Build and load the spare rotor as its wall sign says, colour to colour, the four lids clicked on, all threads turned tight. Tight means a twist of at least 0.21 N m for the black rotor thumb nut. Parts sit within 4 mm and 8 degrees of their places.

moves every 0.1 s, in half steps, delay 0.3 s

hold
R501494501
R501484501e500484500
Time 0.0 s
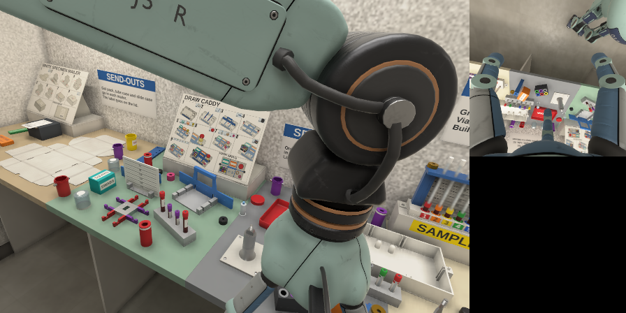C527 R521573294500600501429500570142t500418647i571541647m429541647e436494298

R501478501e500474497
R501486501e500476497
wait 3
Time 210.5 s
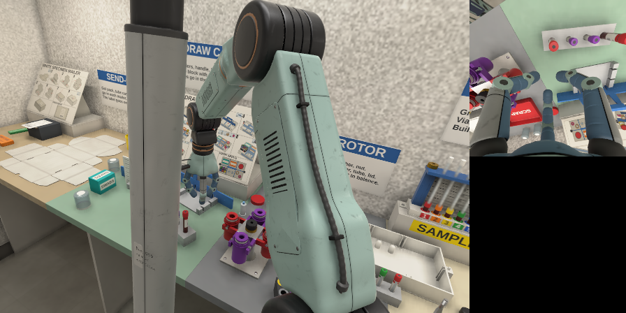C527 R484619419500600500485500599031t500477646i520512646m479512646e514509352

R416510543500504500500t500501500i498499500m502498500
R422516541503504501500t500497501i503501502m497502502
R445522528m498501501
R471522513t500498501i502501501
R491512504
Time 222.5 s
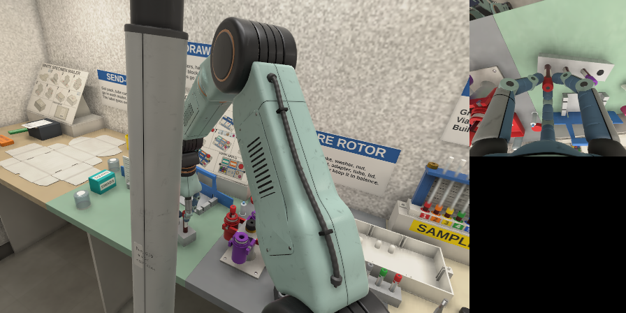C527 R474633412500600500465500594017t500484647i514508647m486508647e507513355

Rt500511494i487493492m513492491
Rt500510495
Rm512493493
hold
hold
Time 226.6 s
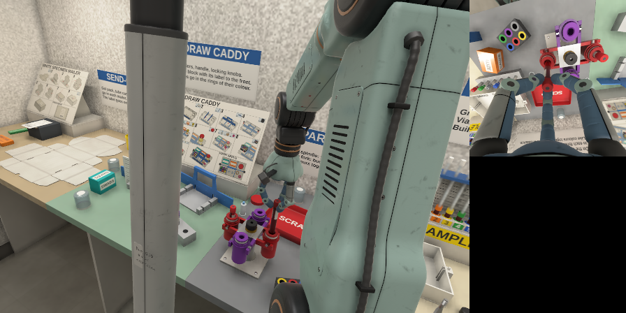C527 R537603390500600500465501594013t500485646i512507646m488507646e537490319

R500502500
hold
hold
R500512500i489492493
R500528500
R500542500498500501500
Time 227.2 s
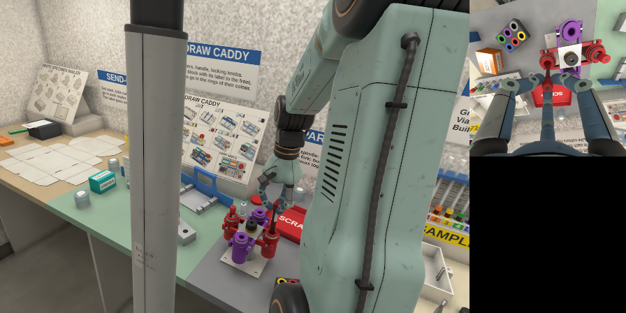C527 R537604390500600499465501594013t500485646i512507646m488507646e537491320

R499548498
R499548498
R499544498
R500534500
R500520500t500507497i492495496m508494496
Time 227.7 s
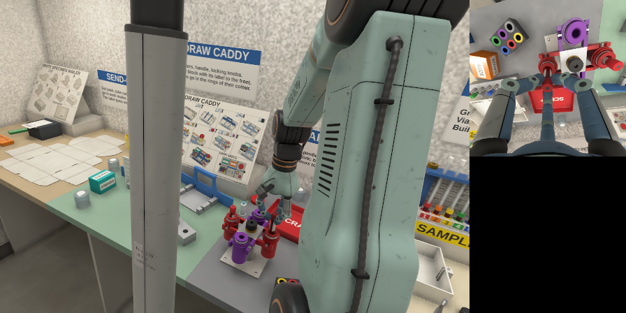C527 R537614390500600498465501594013t500485646i513507646m488507646e537492326

R500510500t500502499i497498499m503498499
Rt500499500i501500500m499501500
Rt500497500i503502500m497502500
Rt500496500i504502500m496502500
hold
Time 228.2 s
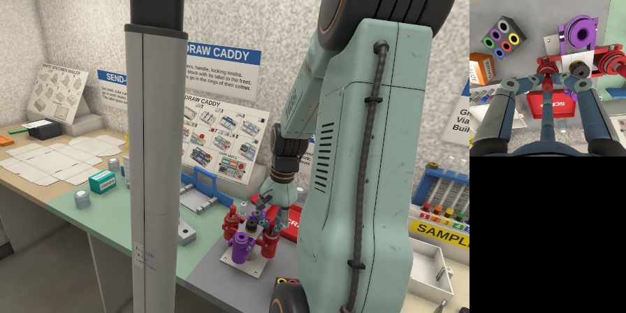C527 R537620390500600499465501594014t500485647i513507647m488507647e537494331

Rm497502500
Rt500499500i501501500
Ri501501500
hold
hold
hold
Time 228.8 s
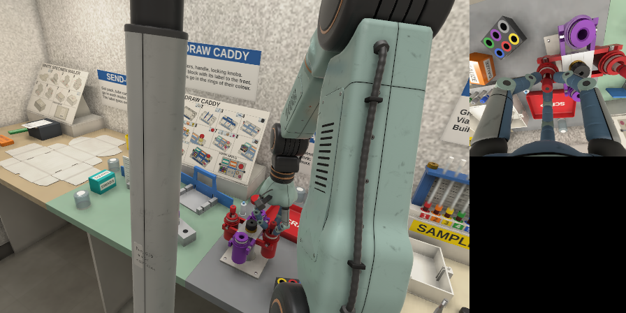C527 R537620390500600499465501594024t500480647i517509647m483510647e537494331

hold
R498486501
R493470503
R471454513500504500500
R447448524500508500500
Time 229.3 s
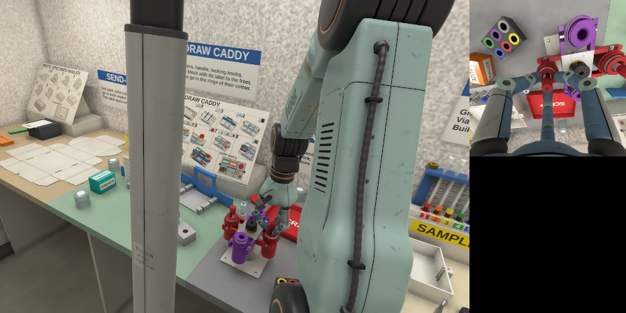C527 R537620390500600499465501594025t500480647i518510647m482510647e537494331

R426464535500512500500
R411486541500514500500
R407500546500514500500
R406502544501514502500
R406500544503516501500
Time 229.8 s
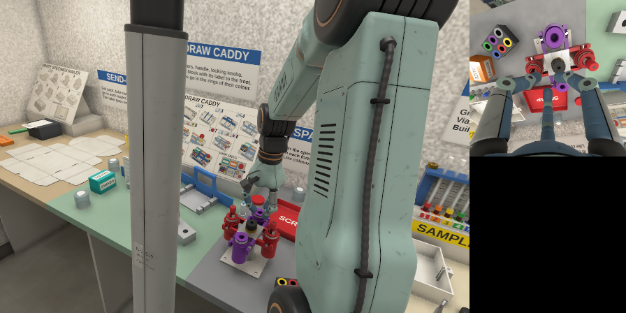C527 R526610395500600499470501595025t500480647i518510647m482510647e534493328

R406500544503516501500
R406500544501514502500
R406502544501514502500
R406502544501514502500
R408500543501514502500
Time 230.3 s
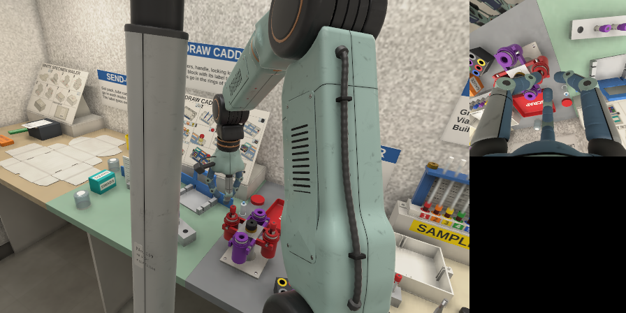C527 R501610407501600499484501599025t500480647i518510647m482510647e524499340

R406500544503516501500
R408506543503516501500
R413524540501514502500
R426548535501512502500
R454572524
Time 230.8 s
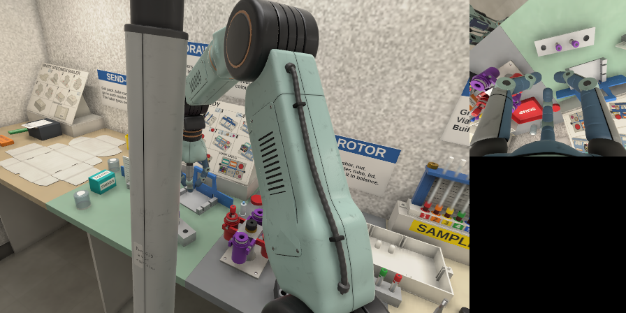C527 R478610418501600499496501600025t500480647i518510647m482510647e511509351

R480582509
R495570503
R500546500
R503520501
R502506499
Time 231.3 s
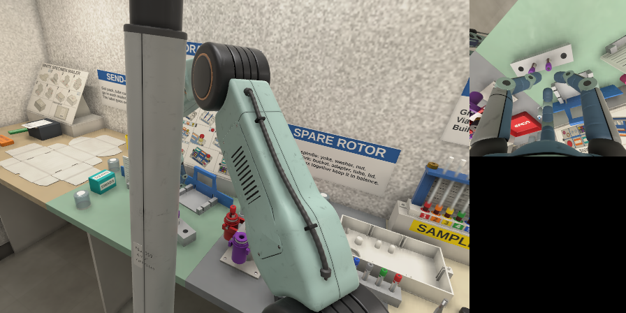C527 R459621427501600499506501600025t500480647i518510647m482510647e499523361

hold
hold
R501510502500502500500
R502522504
R502532504
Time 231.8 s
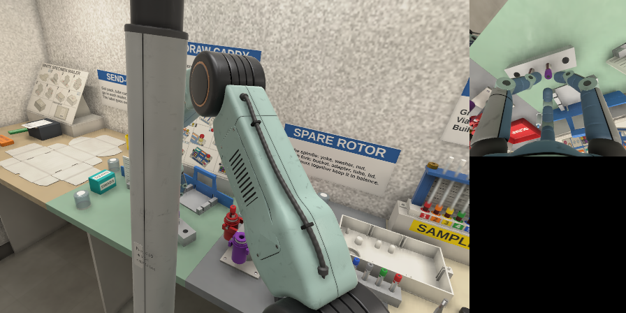C527 R459630427500600500506500600025t500480647i518510647m482510647e498525362

R501536502
R500532500
R499522498
hold
R500504500
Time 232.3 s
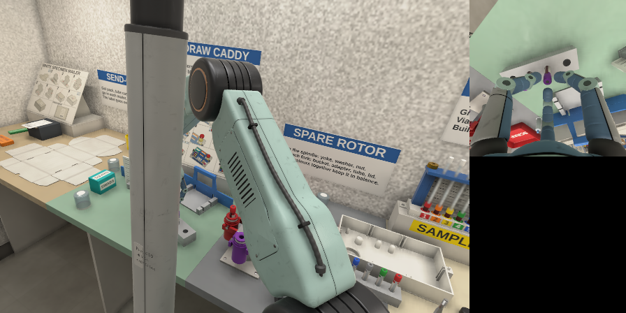C527 R459636428500600500507500600025t500480647i518510647m482510647e497528365

hold
Rt500505500i495497500m505497500
hold
Rt500505500i495497500m505497500
Rt500505500i495497500m505497500
Rt500505500i495497500m505497500
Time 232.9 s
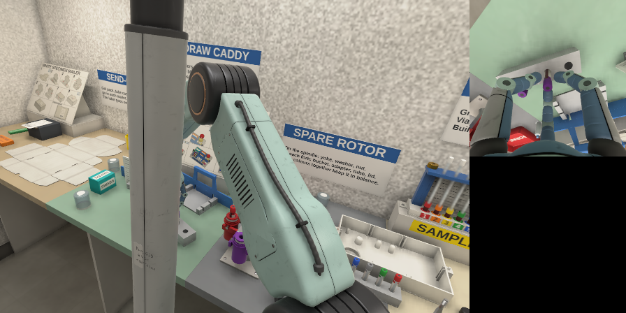C527 R459639428500600500507500600023t500481647i517510647m483510647e497529365

Rt500501499i498499499m501499499
Rt500504497i494497496m506497496
Rt500508495i489494493m510494493
Rt500510495i487493492m513493492
hold
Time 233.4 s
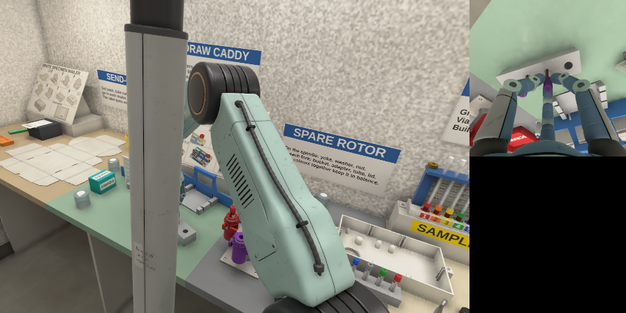C527 R459639428500600500507500600012t500486647i512507648m488507648e497529365

hold
Rm512493494
hold
hold
R500482500
